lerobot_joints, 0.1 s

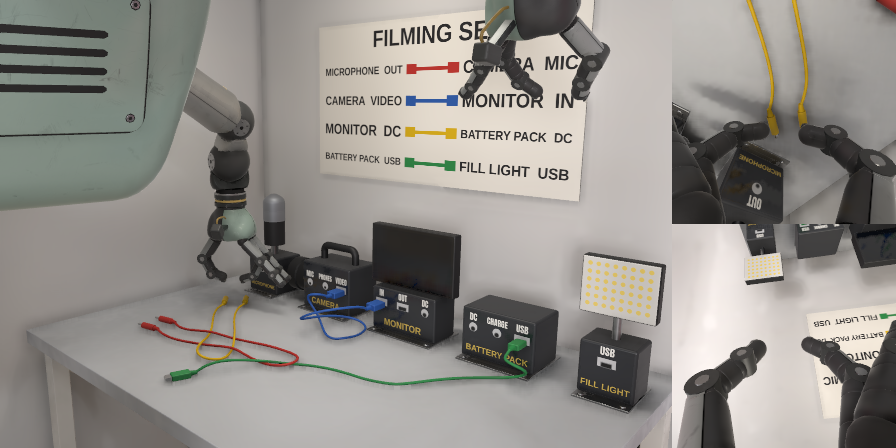R joints 125 22 -107 115 -66 -16 85, 603 -19 409, 67 14 -73, -16 99 4, 34, tips 0 -27 145, 23 100 132, 0 25 147, -23 103 129. L joints 87 57 -126 54 -56 20 45, 523 606 51, 0 0 -100, -65 76 0, 25, tips 0 22 129, 23 -103 129, 0 -20 131, -23 -100 132. Torso joints 862. Base. Camera -17 -436 395, 59 78 -20, 80 -60 0
{"right_j1.pos": 124.6, "right_j2.pos": 21.6, "right_j3.pos": -107.5, "right_j4.pos": 114.6, "right_j5.pos": -65.9, "right_j6.pos": -15.6, "right_j7.pos": 84.8, "right_grip.pos": 27, "right_thumb_x.pos": 0.0, "right_thumb_y.pos": -26.8, "right_thumb_z.pos": 144.5, "right_index_x.pos": 23.0, "right_index_y.pos": 100.0, "right_index_z.pos": 131.5, "right_middle_x.pos": 0.0, "right_middle_y.pos": 25.1, "right_middle_z.pos": 146.6, "right_ring_x.pos": -23.0, "right_ring_y.pos": 102.6, "right_ring_z.pos": 129.1, "left_j1.pos": 86.7, "left_j2.pos": 57.0, "left_j3.pos": -125.5, "left_j4.pos": 54.3, "left_j5.pos": -56.2, "left_j6.pos": 19.8, "left_j7.pos": 44.7, "left_grip.pos": 20, "left_thumb_x.pos": 0.0, "left_thumb_y.pos": 22.4, "left_thumb_z.pos": 128.8, "left_index_x.pos": 23.0, "left_index_y.pos": -103.0, "left_index_z.pos": 128.8, "left_middle_x.pos": 0.0, "left_middle_y.pos": -20.5, "left_middle_z.pos": 130.6, "left_ring_x.pos": -23.0, "left_ring_y.pos": -99.6, "left_ring_z.pos": 131.8, "t1.pos": 861.5, "forward.pos": 0.0, "left.pos": 0.0, "turn_left.pos": 0.0}

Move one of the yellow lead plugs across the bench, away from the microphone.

{"right_j1.pos": 124.6, "right_j2.pos": 21.6, "right_j3.pos": -107.5, "right_j4.pos": 114.7, "right_j5.pos": -65.9, "right_j6.pos": -15.6, "right_j7.pos": 84.9, "right_grip.pos": 27, "right_thumb_x.pos": 0.0, "right_thumb_y.pos": -27.7, "right_thumb_z.pos": 144.3, "right_index_x.pos": 23.0, "right_index_y.pos": 103.8, "right_index_z.pos": 127.8, "right_middle_x.pos": 0.0, "right_middle_y.pos": 24.7, "right_middle_z.pos": 146.5, "right_ring_x.pos": -23.0, "right_ring_y.pos": 103.0, "right_ring_z.pos": 128.5, "left_j1.pos": 81.7, "left_j2.pos": 51.7, "left_j3.pos": -125.7, "left_j4.pos": 45.4, "left_j5.pos": -53.5, "left_j6.pos": 23.8, "left_j7.pos": 44.0, "left_grip.pos": 20, "left_thumb_x.pos": 0.0, "left_thumb_y.pos": 21.8, "left_thumb_z.pos": 129.2, "left_index_x.pos": 23.0, "left_index_y.pos": -102.4, "left_index_z.pos": 128.5, "left_middle_x.pos": 0.0, "left_middle_y.pos": -20.5, "left_middle_z.pos": 129.9, "left_ring_x.pos": -23.0, "left_ring_y.pos": -103.7, "left_ring_z.pos": 127.8, "t1.pos": 861.6, "forward.pos": 0.0, "left.pos": -0.1, "turn_left.pos": 0.0}
